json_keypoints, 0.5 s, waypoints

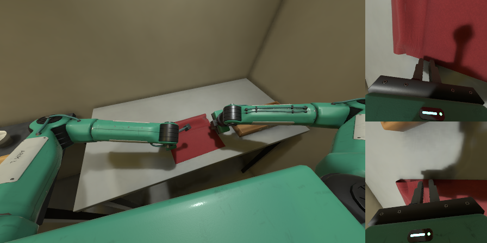R 513 -287 24, 44 4 -90, -89 -8 -44, 14. L 480 -19 25, 45 4 -89, -89 -8 -45, 14. Base. Head -13 50. Camera 130 -19 583, 63 -14 -77, -22 -98 0
{"right": {"points": [459.5, -292.1, 131.1, 527.6, -285.7, 31.1, 497.5, -288.5, 16.1]}, "left": {"points": [425.7, -23.1, 132.2, 464.7, -20.2, 17.5, 494.7, -17.4, 32.7]}, "base": [0.0, 0.0, 0.000], "head": [-0.224, 0.871]}

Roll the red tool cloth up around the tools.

{"right": {"points": [435.0, -292.8, 181.7, 473.9, -289.0, 65.9, 428.2, -293.2, 59.7]}, "left": {"points": [402.4, -25.7, 182.5, 396.2, -26.5, 60.3, 442.5, -22.2, 67.0]}}
